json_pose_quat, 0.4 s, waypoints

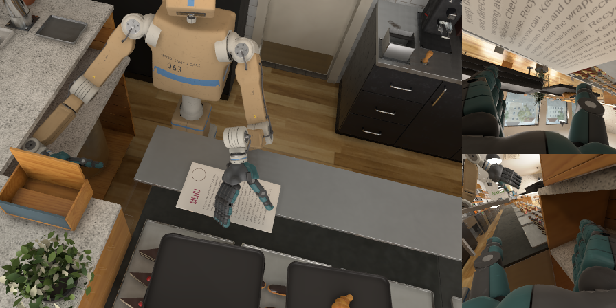R 651 -281 1112, 34 94 -7, 91 -35 -21, 156, tips 0 -96 181, 43 93 184, 14 93 184, -14 93 184, -43 93 184. L 689 391 1296, 65 34 -68, -55 83 -11, 156, tips 0 97 180, 43 -93 183, 14 -93 183, -14 -93 183, -43 -93 183. Camera 1295 360 2516, -56 -5 -83, -22 97 9
{"right": {"position": [0.651, -0.281, 1.112], "rotation": [0.449, -0.640, -0.354, -0.514], "gripper": 0.156, "thumb": [0.000, -0.096, 0.181], "index": [0.043, 0.093, 0.184], "middle": [0.014, 0.093, 0.184], "ring": [-0.014, 0.093, 0.184], "little": [-0.043, 0.093, 0.184]}, "left": {"position": [0.689, 0.391, 1.296], "rotation": [0.395, -0.284, 0.872, 0.066], "gripper": 0.156, "thumb": [0.000, 0.097, 0.180], "index": [0.043, -0.093, 0.183], "middle": [0.014, -0.093, 0.183], "ring": [-0.014, -0.093, 0.183], "little": [-0.043, -0.093, 0.183]}}

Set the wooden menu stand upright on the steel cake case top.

{"right": {"position": [0.650, -0.281, 1.113], "rotation": [0.448, -0.640, -0.354, -0.514]}, "left": {"position": [0.706, 0.384, 1.291], "rotation": [0.432, -0.203, 0.879, 0.021]}}
